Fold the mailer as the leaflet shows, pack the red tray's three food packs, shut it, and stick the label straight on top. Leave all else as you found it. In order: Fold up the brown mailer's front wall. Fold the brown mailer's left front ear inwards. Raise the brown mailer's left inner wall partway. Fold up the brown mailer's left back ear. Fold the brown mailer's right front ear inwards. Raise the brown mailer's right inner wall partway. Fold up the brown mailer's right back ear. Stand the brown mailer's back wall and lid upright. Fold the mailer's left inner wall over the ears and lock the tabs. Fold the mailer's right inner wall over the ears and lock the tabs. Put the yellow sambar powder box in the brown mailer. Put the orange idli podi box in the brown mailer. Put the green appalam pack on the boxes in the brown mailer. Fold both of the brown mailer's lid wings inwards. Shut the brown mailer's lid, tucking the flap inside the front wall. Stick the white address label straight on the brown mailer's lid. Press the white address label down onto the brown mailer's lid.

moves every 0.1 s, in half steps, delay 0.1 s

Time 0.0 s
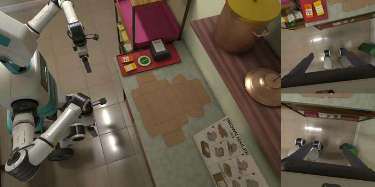C563 R447760338500600500526500404128e408685274 L430751429500600500526500404128e397697495

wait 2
R500500497500502500500
R500498494
R501498490501504499500
R504498487504508499500e485504490
R504498484504510499500e482504487
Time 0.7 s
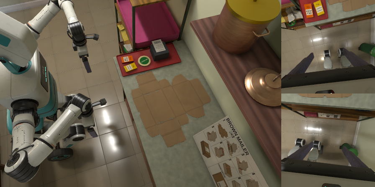C563 R447760337500600501525500403128e407686273 L430751429500600500526500404128e397697495

R503496480504510499500e480508486
R502496479504512499500e479514481
R503496477507512499500e476516481
R503498477507514499500e475520477
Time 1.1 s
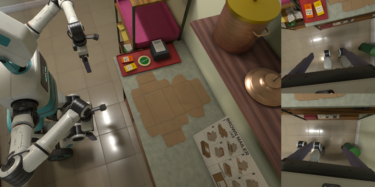C563 R448759333501600504517504401128e402688270 L430751429500600500526500404128e397697495

R502500479508514500500e475522477
R499502479508514500500e475526477
R499504482511516500500e478534477
R499506484513514502500e476536476
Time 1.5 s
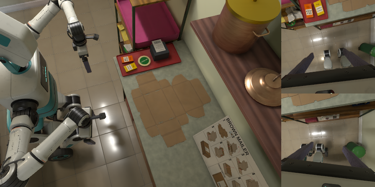C563 R448759328503599511506511401128e397694264 L430751429500600500526500404128e397697495

R499506490514512503500e482538479
R497508494514512503500e486544480
R496512501514510503500e489548480
R496514507516508504500e493548484
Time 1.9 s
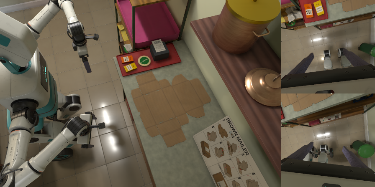C563 R448761326503598522496522402128e392703259 L430751429500600500526500404128e397697495

R496514513516506504500e500550489
R497512520516502504500e507554490
R496512527514500506500e517552494
R496512532514498506500e524550499
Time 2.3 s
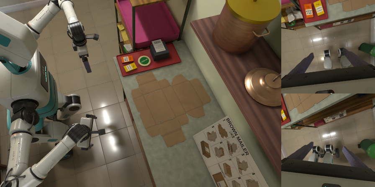C563 R447763329501594533491533406128e392714256 L430751429500600500526500404128e397697495

R495510538513494504500e530546502
R495508544510490504500e535542507
R494508545507490504500e540538512
R494506545506488503500e542528514 Le500502500
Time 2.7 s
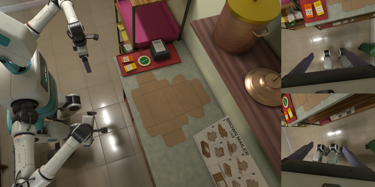C563 R446766337496591542493542409128e398724257 L430751429500600500526500404128e397697495

R494502545504486501500e545520514
R494500548501484501500e549510522 Le499500501
R493502544499486501500e549504522
R493500538496486499500e548496523
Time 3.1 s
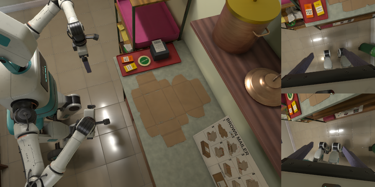C563 R444767347489589544502544410128e408729261 L430751429500600500526500404128e397697495

R491500534492484497500e545486526 Le500500500
R494498528490486496500e539480526
R494498523489488497500e537474526 Le500500500
R494500517487488496500e532470524
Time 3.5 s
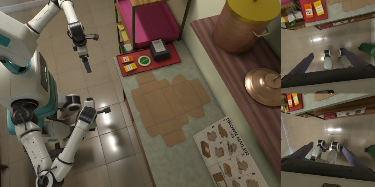C563 R443766355487592537512539409128e418727266 L430751429500600500526500404128e397697495

R498498513486490494500e530468524
R501498507484492493500e525460526
R503498503484492493500e521460524
R504498499484494493500e517462523
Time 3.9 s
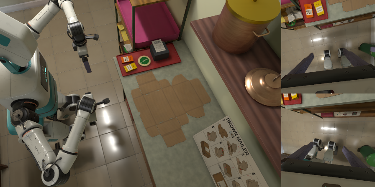C563 R442766357488596526521528406128e425719272 L430751429500600500526500404128e397697495

R506498494484496493500e513462521
R507496493484496493500e510464518
R506496492486498491500e506464517
R507496490487500493500e503468514
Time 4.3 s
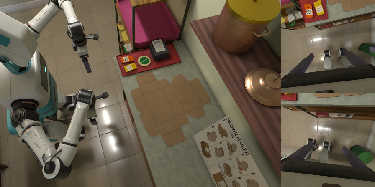C563 R443766357492599513526515405128e428711276 L430751429500600500526500404128e397697495

R507496490489500494500e500470511
R507496490489500494500e500472511
R506496492492500494500e499476510
R504496493493500496500e499482507
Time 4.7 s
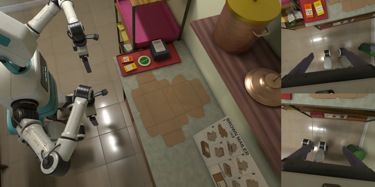C563 R445765354498600504526505404128e428704279 L430751429500600500526500404128e397697495

R504496493494500497500e500488506
Re499494501
hold
hold
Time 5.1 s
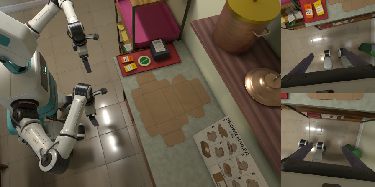C563 R446764353500600500526500404128e428701280 L430751429500600500526500404128e397697495

R500500500
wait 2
B500500497
B500500490
B500500480
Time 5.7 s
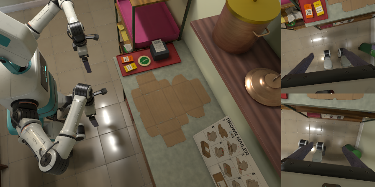C563 R446764353500600500526500403128e427701280 L430751428500600500526500403128e397697495

B500500470
R500500497 B500500461
L501500499 B500500452
B500500444
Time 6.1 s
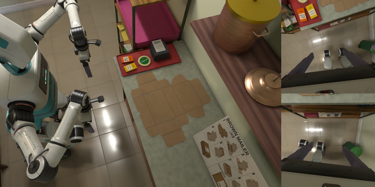C563 R442764343500600500516500401128e418701273 L434751420500600500516500401128e406697490

B500500438
L499500499 B500500432
R499500499 B500500427
B500500423
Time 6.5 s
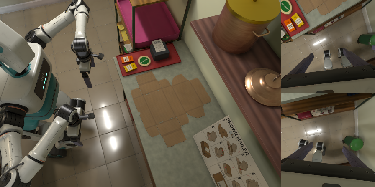C563 R433764328500600501499501400128e396702262 L439751405500600500499500400128e424697477

B500500421
B500500420
B500500420
B500500422
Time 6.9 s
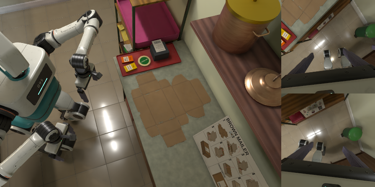C563 R414764307500600501473501404128e365702254 L440751379500600500473500404128e444697456

B500500425
B500500429
B500500434
B500500440
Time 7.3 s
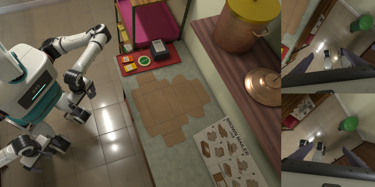C563 R395764294500600501452501412128e334702253 L437751359500600500452500412128e457697432

B500500447
R501500501 B500500456
B500500465
R501500501499500501500 L501500501 B500500474
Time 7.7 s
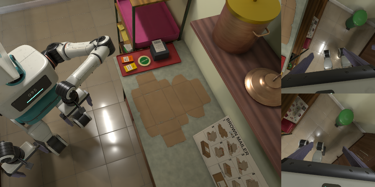C563 R381764288500600501439501421128e313702257 L431751346500600500439500421128e464697414

B500500484
R503500500 L501500501 B501500494
B505500499
B514500500
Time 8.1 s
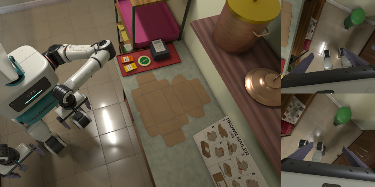C563 R377764286500600500436500423128e307701259 L430751342500600500436500423128e465697407

B525500500
B535500500
B544500500
B552500500
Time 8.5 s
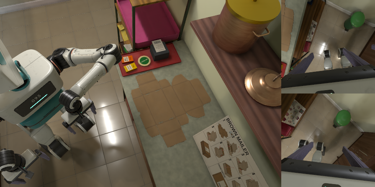C563 R386764279500600500436500423128e315701253 L439751335500600500436500423128e472697401

B558500500
B562500501
B565500501
B567500500
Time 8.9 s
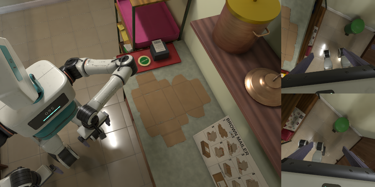C563 R406764262500600500436500423128e334701237 L459751318500600500436500423128e491697386

B567500500
B565500500
B562500500
B557500500
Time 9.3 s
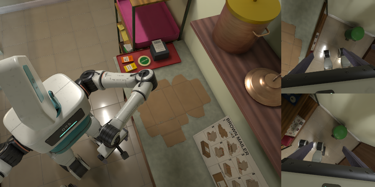C563 R429764244500600500436500423128e356701219 L482751300500600500436500423128e514697367

B550500500
B543500500
B534500500
B525500501
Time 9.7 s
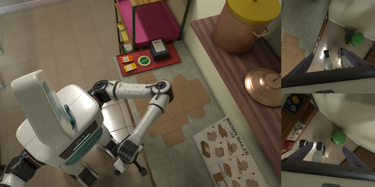C563 R445764230500600500436500423128e374701204 L498751286500600500436500423128e531697353

B514500500
B505500501
B500500506
B499500515
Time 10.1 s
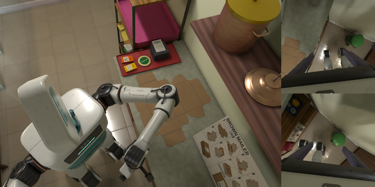C563 R449764227500600500436500423128e379701199 L502751283500600500436500423128e537697348

R500500500 B500500526
L501500501 B501500535
R501500501 B501500544
B500500552
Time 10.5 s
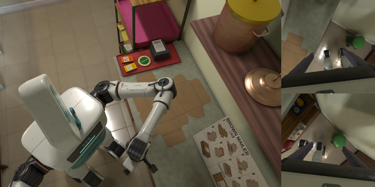C563 R457764230500600500443500418128e388701197 L505751290500600500443500418128e535697357

B500500559
B500500565
L501500501 B500500570
B500500575
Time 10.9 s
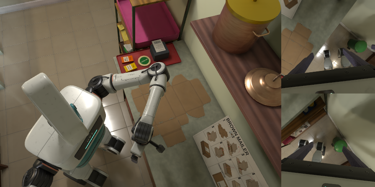C563 R475764239500600500459500409128e411701194 L510751307500600500459500409128e528697376

R501500501 B500500578
B500500580
B500500580
B500500580
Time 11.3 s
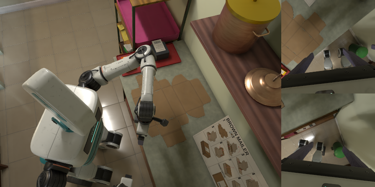C563 R494764255500600500482500402128e443701196 L512751329500600500482500402128e513697401

B500500578
B500500576
B500500572
B500500566
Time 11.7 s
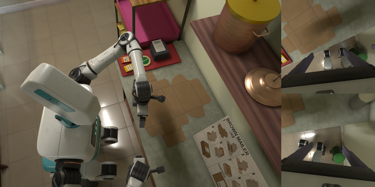C563 R507764272500600500503500400128e473701205 L510751349500600500503500400128e492697421

B500500559
B500500553
B500500545
R500500497 B500500536
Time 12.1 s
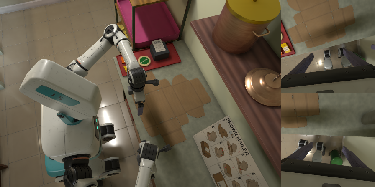C563 R516764291500600500523500403128e495701217 L503751367500600500523500403128e474697433

L500500497 B500500527
B500500518
B500500508
hold
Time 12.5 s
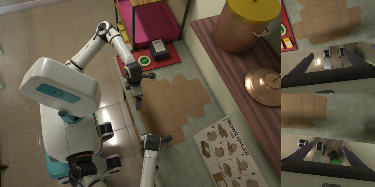C563 R519764297500600500530500405128e504701224 L500751372500600500530500405128e464697437

R499500499 L501500499
hold
hold
R532514527500524500460 L503526531500470500460
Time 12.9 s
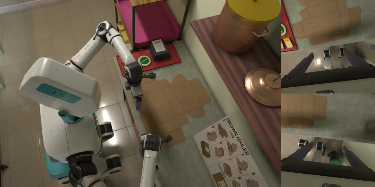C563 R519764297500600500530500405128e504701224 L500751372500600500530500405128e464697437

R565526554500548500460 L502550562500438500460
R577534570500558500460 L505562576500426500460
R577532567500558500460e542490577 L502558574500426500460
R577532564501558499460e538492578 L502558571500428500460
